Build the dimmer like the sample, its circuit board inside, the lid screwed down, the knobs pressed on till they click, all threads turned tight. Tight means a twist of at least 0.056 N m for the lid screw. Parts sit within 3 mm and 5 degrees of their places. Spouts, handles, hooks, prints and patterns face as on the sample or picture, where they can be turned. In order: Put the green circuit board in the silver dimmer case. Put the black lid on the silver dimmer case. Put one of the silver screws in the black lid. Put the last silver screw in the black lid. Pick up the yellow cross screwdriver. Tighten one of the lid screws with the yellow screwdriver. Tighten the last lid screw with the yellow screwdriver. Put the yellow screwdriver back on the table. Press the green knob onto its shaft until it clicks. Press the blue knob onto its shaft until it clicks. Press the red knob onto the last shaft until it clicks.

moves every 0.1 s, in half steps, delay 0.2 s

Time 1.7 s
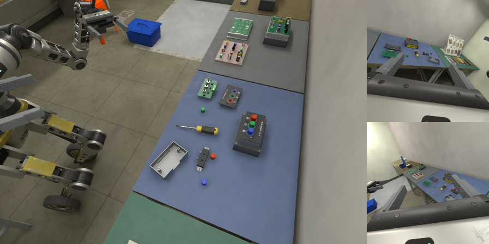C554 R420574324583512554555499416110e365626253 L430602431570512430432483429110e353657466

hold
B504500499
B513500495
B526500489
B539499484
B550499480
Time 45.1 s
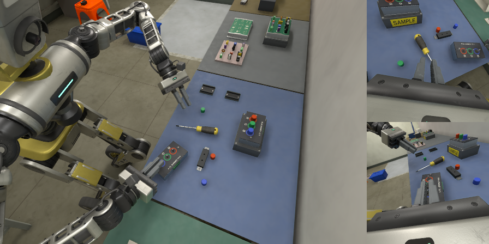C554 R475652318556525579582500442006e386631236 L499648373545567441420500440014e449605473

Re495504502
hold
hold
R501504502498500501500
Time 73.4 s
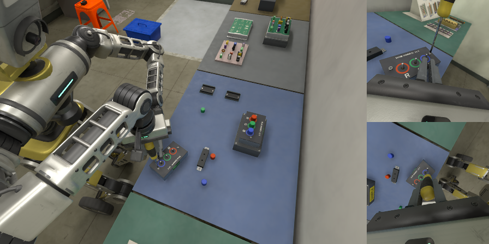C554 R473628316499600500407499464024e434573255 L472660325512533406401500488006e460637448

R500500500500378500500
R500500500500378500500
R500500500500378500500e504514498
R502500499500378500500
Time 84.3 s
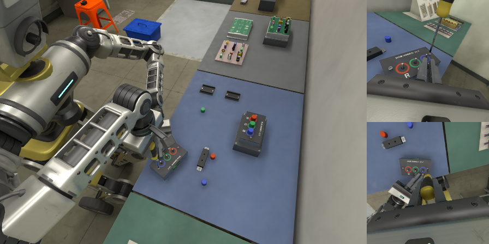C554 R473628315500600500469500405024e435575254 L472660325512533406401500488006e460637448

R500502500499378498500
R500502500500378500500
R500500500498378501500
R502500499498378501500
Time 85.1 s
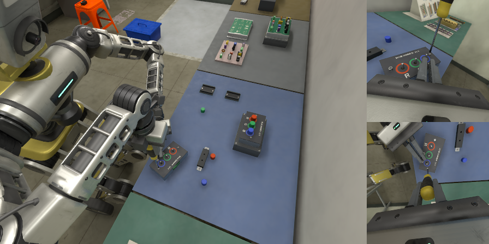C554 R473628316500600500599500489024e437582254 L472660325512533406401500488006e460637448

R500500500500378500500
R500500500500378500500e502508499
R500502500500378500500
R500500500499378498500
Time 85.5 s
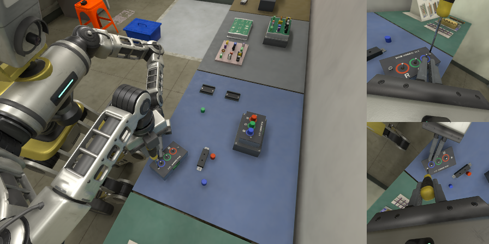C554 R473628316500600501571499570024e438586253 L472660325512533406401500488006e460637448

R500500500499386498500
R500500500498428501500
R500500500498472501500
hold
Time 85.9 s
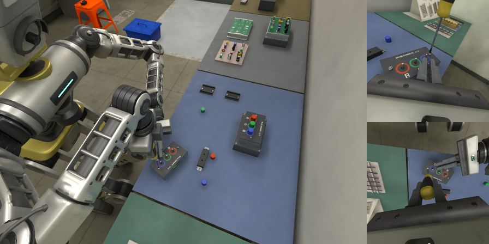C554 R473628316500600501497499600024e438588253 L472660325512533406401500488006e460637448

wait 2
R501504502
R501510502
R500514500500506500500
R500510500502536499500
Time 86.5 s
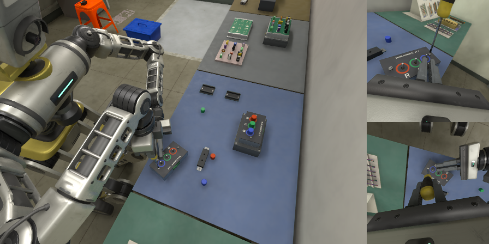C554 R473628316500600500491500600024e439588254 L472660325512533406401500488006e460637448

R502508499503568501500
R502508499501584502500
R500508500500588500500e497492499
R500508500500590500500e494486496
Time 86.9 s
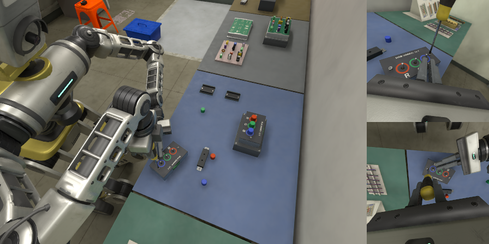C554 R473630316500600500516500599024e438589254 L472660325512533406401500488006e460637448

R502508499502584499500
R502508499501554502500
hold
R500508500500504500500
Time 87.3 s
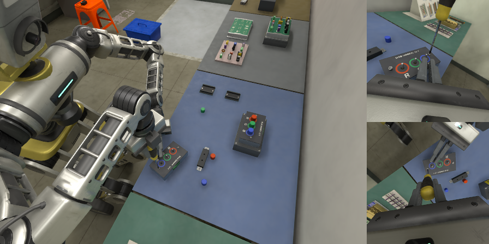C554 R473630316501600500570500571024e438586253 L472660325512533406401500488006e460637448

hold
hold
R502508499500544500500
R502508499500586500500
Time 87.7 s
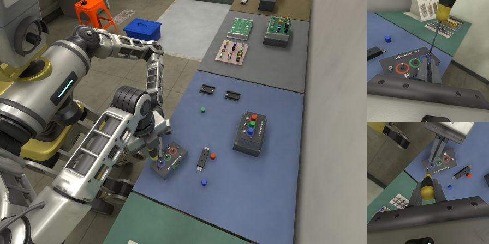C554 R473630316501600500577500564024e438586253 L472660325512533406401500488006e460637448

R502508499500604500500
R502508499500598500500
R502508499500564500500
R500508500500526500500
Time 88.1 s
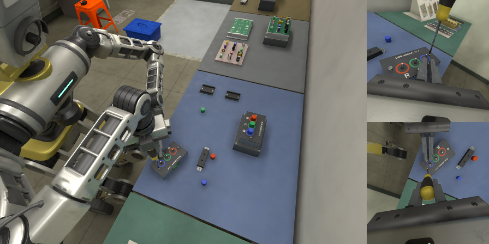C554 R473630316500600500595500531024e438585254 L472660325512533406401500488006e460637448

hold
hold
R502508499502544499500
R502508499502586499500e495488498
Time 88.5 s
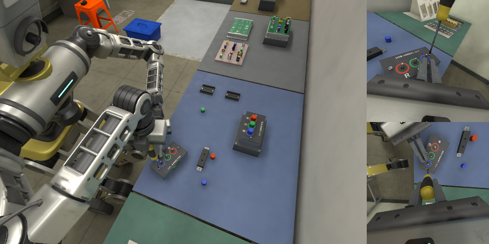C554 R473630316501600499600499493024e437584254 L472660325512533406401500488006e460637448

R502508499500604500500e496484500
R502508499500598500500e498490501
R502508499500564500500e497492499
R502508499500526500500e499500498
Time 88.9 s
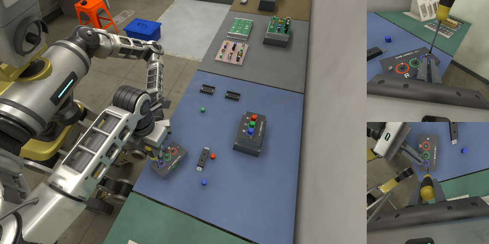C554 R473630316501600499585499448024e437582254 L472660325512533406401500488006e460637448

Re499502498
hold
hold
R500508500500544500500
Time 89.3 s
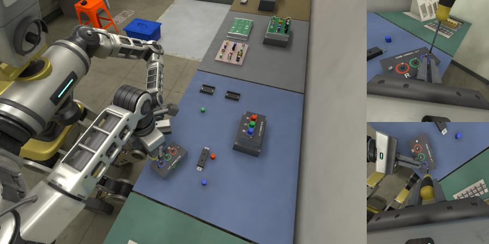C554 R473630316500600499567499426024e437581254 L472660325512533406401500488006e460637448

R500508500500586500500
R500508500500604500500
R502508499502598499500
R502508499500564500500
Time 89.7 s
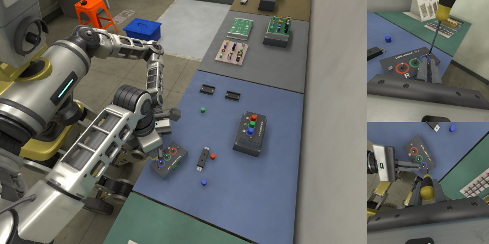C554 R473630316500600499542499409024e436580254 L472660325512533406401500488006e460637448

R502506499500526500500
hold
hold
R500506500500542500500
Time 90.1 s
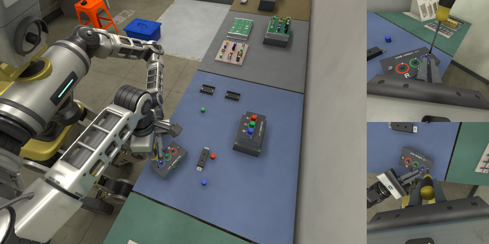C554 R473630316500600499497499400024e436578254 L472660325512533406401500488006e460637448

R500506500500586500500e496486500
R500506500500604500500
R502506499503600501500
R502506499501566502500
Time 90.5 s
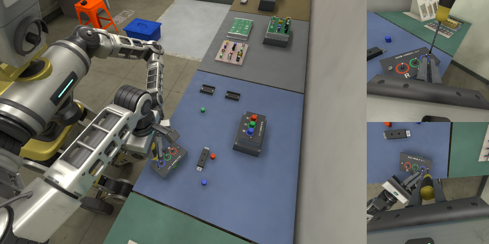C554 R473630316500600499468499405024e436577254 L472660325512533406401500488006e460637448

hold
hold
R499506498502504499500
hold
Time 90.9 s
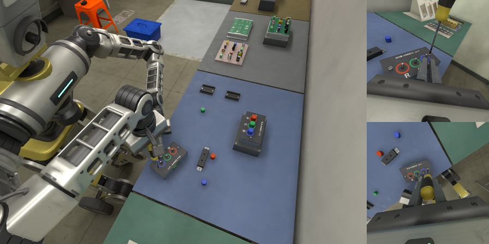C554 R473630316499600499429499429024e435575255 L472660325512533406401500488006e460637448

hold
R500506500500528500500
R500506500500548500500
R502506499501538502500
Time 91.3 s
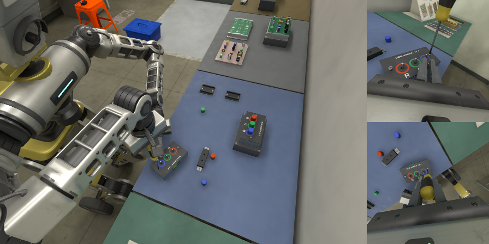C554 R473630316500600500429500430024e435575254 L472660325512533406401500488006e460637448

R502506499501516502500
hold
hold
R500506500500542500500e497488503
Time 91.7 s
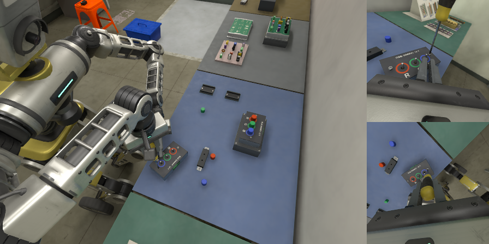C554 R473630316500600500415500447024e435574254 L472660325512533406401500488006e460637448

R500506500500574500500
R500506500500558500500
hold
hold
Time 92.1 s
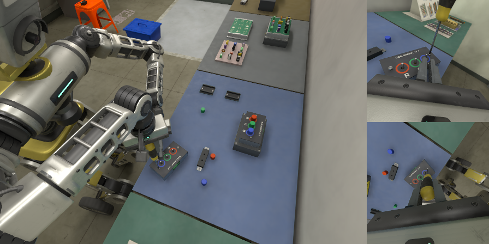C554 R473630316500600500404500471024e434572255 L472660325512533406401500488006e460637448

hold
R502496499501498502500
R502490499501484502500
R500486500500444500500
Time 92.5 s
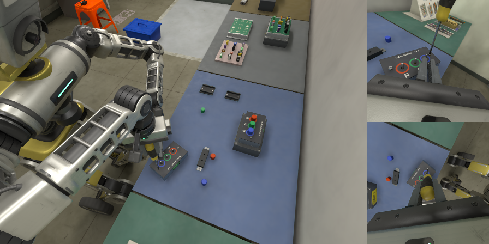C554 R473630316500600500402500479024e434572255 L472660325512533406401500488006e460637448

R500488500499406498500
R503490501499386498500
R505488506500382500500
R509486511500382500500
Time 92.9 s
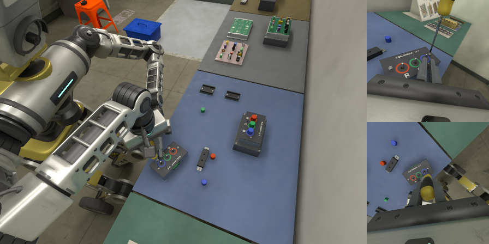C554 R473627316500600500423500437024e435573255 L472660325512533406401500488006e460637448

R514486516500382500500e516506515
R518488520500382500500e517504519
R522490523500382500500
R522494525499382498500
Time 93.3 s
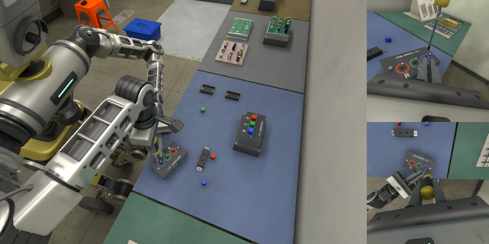C554 R475624318500600500498500400024e437576256 L472660325512533406401500488006e460637448

R523498527499382498500
R524500529500380500500
R525500530500380500500
R525500530500382500500
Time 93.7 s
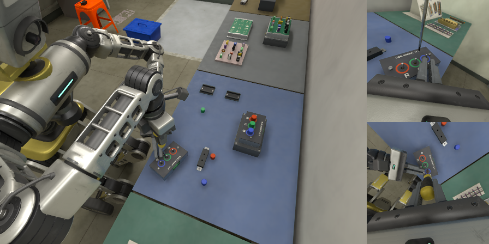C554 R480623324500600500574499433024e442578262 L472660325512533406401500488006e460637448

R524502529500382500500
R523504527500382500500
R522506525500380500500
R519508522499380498500e513508525
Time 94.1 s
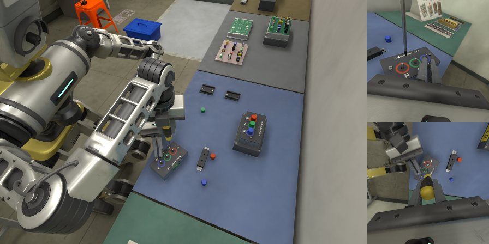C554 R485623330500600500599500513024e448582269 L472660325512533406401500488006e460637448

R515510519499382498500e512510521
R511514515500382500500e509514516
R509514509500382500500e507514510
R504512505500380500500e505514506
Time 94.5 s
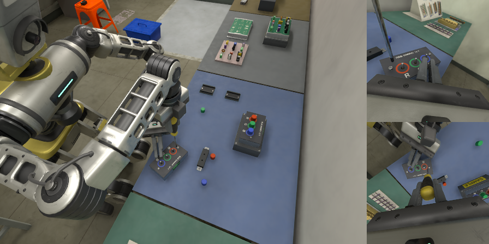C554 R488625335500600500554500584024e451584274 L472660325512533406401500488006e460637448

R501508502500380500500e504512505
R500504500500382500500e500504500
R500500500500390500500
R500498500500430500500
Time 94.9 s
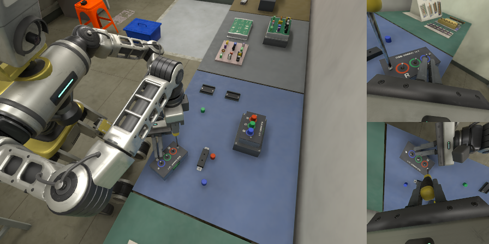C554 R489627336500600500471500596024e452588276 L472660325512533406401500488006e460637448

R500500500500472500500
hold
hold
R502502499
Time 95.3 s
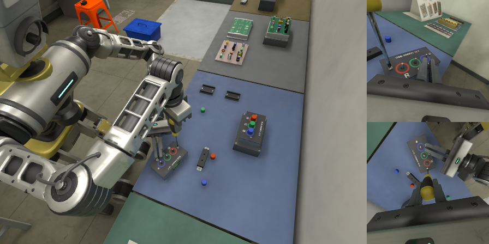C554 R489627336500600500434500575024e452588276 L472660325512533406401500488006e460637448

R504504498
R504510498
R502512499500508500500
R500510500500548500500
R500506500500590500500
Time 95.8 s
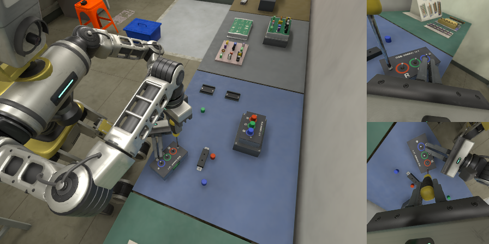C554 R490628335500600500434500575024e452588276 L472660325512533406401500488006e460637448

R502506499500612500500
R502506499500618500500
R502504499500620500500
R502504499500620500500
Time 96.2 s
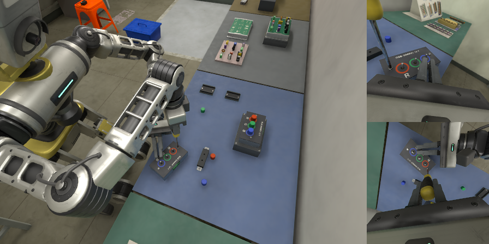C554 R489629335500600500481500598024e452588276 L472660325512533406401500488006e460637448

R502504499500618500500
R502506499500618500500
R502504499500618500500
R502504499500620500500
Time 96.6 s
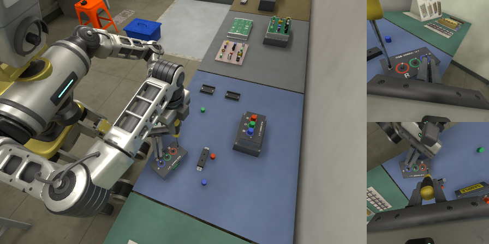C554 R490629335499600500562500578024e452587276 L472660325512533406401500488006e460637448

R499504498500620500500
R499506498499618498500
R500506500500618500500
R502504499500618500500
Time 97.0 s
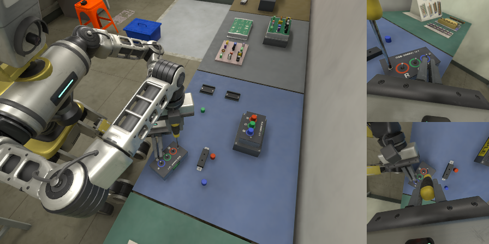C554 R490629335500600500600500503024e451585275 L472660325512533406401500488006e460637448

R502504499500618500500
R500506500500620500500
R500506500500620500500
R500504500500618500500e496482500
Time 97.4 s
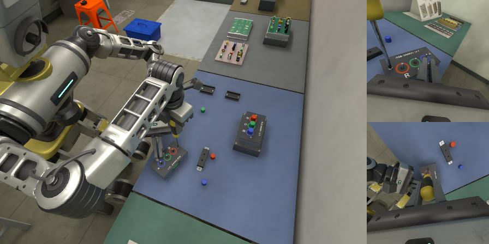C554 R489629335500600500569500427024e451583275 L472660325512533406401500488006e460637448

R500506500500618500500
R500506500500618500500
R500506500500618500500
R502506499500618500500
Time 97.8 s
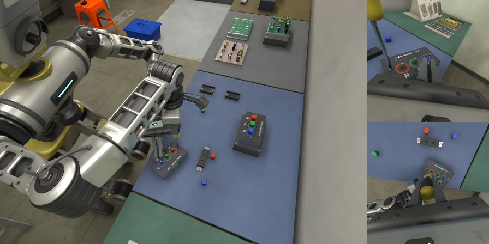C554 R489629335500600500489500401024e450580275 L472660325512533406401500488006e460637448

R502506499500620500500
R502506499500620500500
R500506500500618500500
R500504500500610500500
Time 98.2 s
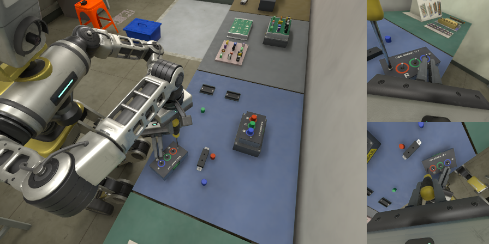C554 R489629335500600500418500443024e449578275 L472660325512533406401500488006e460637448

R500498500500572500500
R502490499500520500500
R502488499500456500500
R500494500500406500500
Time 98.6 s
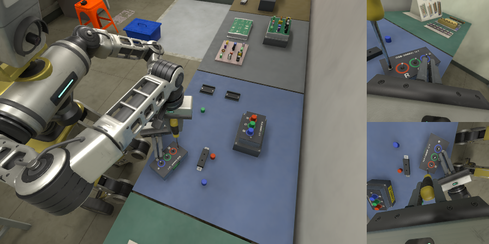C554 R489629335500600500401500512024e449575276 L472660325512533406401500488006e460637448

R500500500498382501500
R500500500499378498500
R502500499499380498500
R500500500500380500500
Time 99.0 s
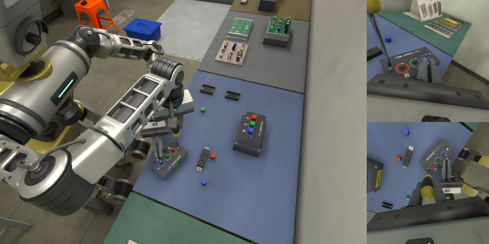C554 R489628335500600500409500459024e449577276 L472660325512533406401500488006e460637448

R500502500500378500500
R500502500500378500500
R502500499500378500500
R502500499500378500500
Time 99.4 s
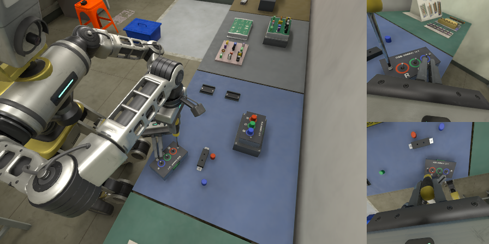C554 R489628335500600500474500403024e450580275 L472660325512533406401500488006e460637448

R500500500499378498500
R500500500499378498500e503506501
R500500500500378500500
R503500501500378500500
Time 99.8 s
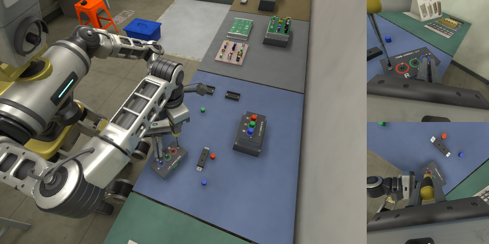C554 R489628335500600500559500419024e451583275 L472660325512533406401500488006e460637448

R502502499500378500500
R500500500500378500500
R500500500500378500500
R501500502499378498500
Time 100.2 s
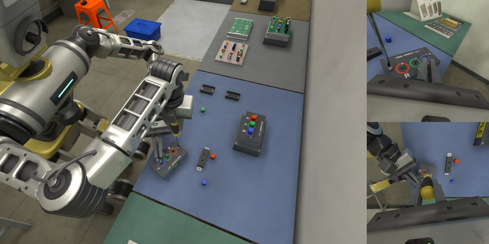C554 R490628335500600500599500484024e451585275 L472660325512533406401500488006e460637448

R501500502499378498500
R500500500498378501500
R500500500498378501500
R500500500500386500500
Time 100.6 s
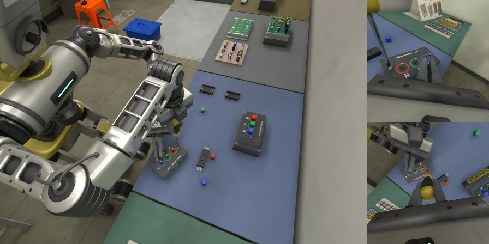C554 R490628335500600501567499574024e452587275 L472660325512533406401500488006e460637448

R500500500500428500500
R500502500500472500500
R500500500
hold
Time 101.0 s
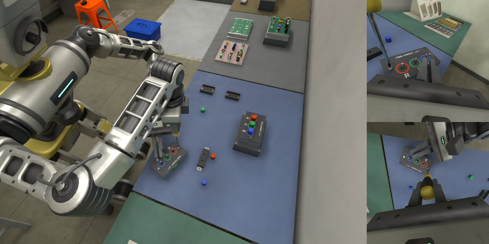C554 R490628335500600500499500600024e452588276 L472660325512533406401500488006e460637448

hold
hold
R502508499
R502516499500508500500
R500514500500548500500
